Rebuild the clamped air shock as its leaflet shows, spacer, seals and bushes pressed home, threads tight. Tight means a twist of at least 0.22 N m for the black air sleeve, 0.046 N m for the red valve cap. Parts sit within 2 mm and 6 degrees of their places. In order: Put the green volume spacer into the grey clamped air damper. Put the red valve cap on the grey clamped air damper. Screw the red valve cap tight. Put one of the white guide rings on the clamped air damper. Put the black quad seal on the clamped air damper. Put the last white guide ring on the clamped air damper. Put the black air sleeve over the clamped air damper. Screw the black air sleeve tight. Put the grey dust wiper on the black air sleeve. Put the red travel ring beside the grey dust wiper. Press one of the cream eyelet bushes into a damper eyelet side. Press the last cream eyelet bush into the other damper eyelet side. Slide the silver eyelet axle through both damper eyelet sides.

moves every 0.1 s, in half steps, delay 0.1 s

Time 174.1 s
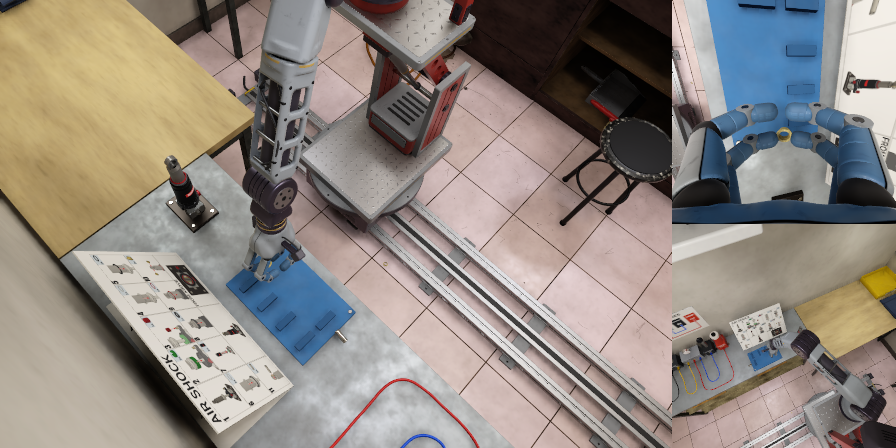C565 R478754346497596471428478435006t518487629i518509628m482515631r482485631e496612409

R471478528482550509500
R473478529483548511500
R471480530483548513500
R473480531484546516500
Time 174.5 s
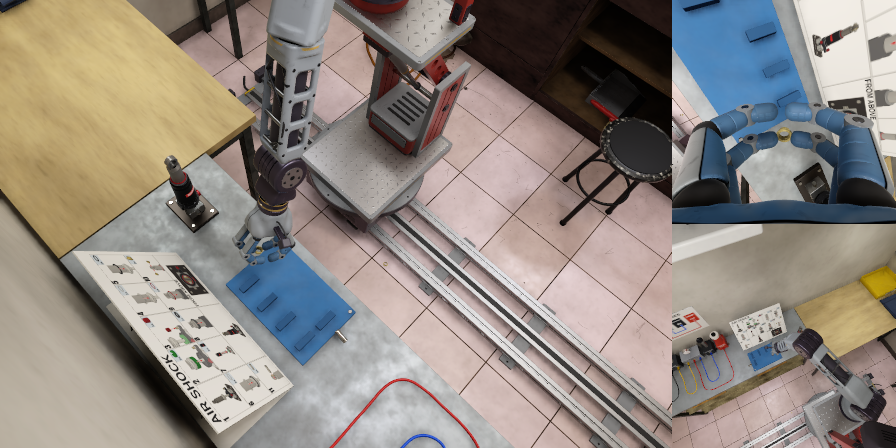C565 R471749351479591464411467467006t518487629i518509628m482515631r482485631e498606411

R471478528483546518500
R472478526483544519500
R475480525483544519500
R475480525482542521500
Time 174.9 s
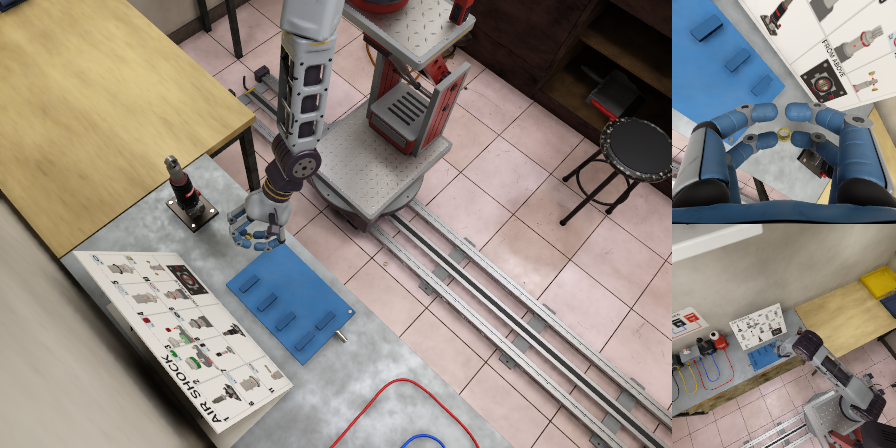C565 R464744357457583464411454502006t518487629i518509628m482515631r482485631e501604411

R473478524481542523500
R472480526481542523500
R472480526481542525500
R473480524482540528500
